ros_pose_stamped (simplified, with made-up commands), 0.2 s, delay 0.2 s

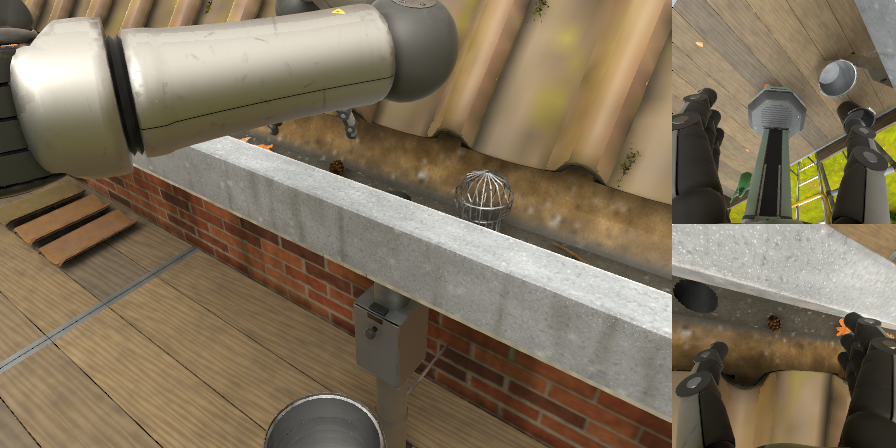R 579 -480 973, 39 -2 -92, 33 94 12, 119, tips 0 -70 145, 23 67 147, 0 67 147, -23 67 147. L 559 -28 1086, 0 0 -100, 0 -100 0, 126, tips 0 76 145, 23 -74 147, 0 -74 147, -23 -74 147. Camera -295 -461 1352, 82 -4 -57, -9 -99 -6
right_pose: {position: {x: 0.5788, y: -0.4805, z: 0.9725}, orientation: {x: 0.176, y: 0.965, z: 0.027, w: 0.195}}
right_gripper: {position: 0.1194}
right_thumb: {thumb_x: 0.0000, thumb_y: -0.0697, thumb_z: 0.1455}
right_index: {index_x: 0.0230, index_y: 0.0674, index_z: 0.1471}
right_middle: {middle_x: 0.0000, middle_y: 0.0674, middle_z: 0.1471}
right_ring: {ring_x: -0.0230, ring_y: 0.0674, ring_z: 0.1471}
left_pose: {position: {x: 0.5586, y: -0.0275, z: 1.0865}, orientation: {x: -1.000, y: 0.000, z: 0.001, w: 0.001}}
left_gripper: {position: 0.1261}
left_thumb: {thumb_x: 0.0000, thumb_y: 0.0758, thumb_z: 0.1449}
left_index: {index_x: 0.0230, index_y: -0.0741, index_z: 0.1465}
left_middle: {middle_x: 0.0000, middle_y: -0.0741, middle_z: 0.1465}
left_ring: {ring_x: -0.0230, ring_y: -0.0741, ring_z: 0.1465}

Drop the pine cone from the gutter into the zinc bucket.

right_pose: {position: {x: 0.6241, y: -0.4736, z: 0.9619}, orientation: {x: 0.196, y: 0.966, z: -0.027, w: 0.164}}
right_gripper: {position: 0.0919}
right_thumb: {thumb_x: 0.0000, thumb_y: -0.0586, thumb_z: 0.1445}
right_index: {index_x: 0.0230, index_y: 0.0501, index_z: 0.1461}
right_middle: {middle_x: 0.0000, middle_y: 0.0501, middle_z: 0.1461}
right_ring: {ring_x: -0.0230, ring_y: 0.0501, ring_z: 0.1461}
left_pose: {position: {x: 0.5595, y: -0.0273, z: 1.0860}, orientation: {x: -1.000, y: 0.000, z: 0.001, w: 0.001}}
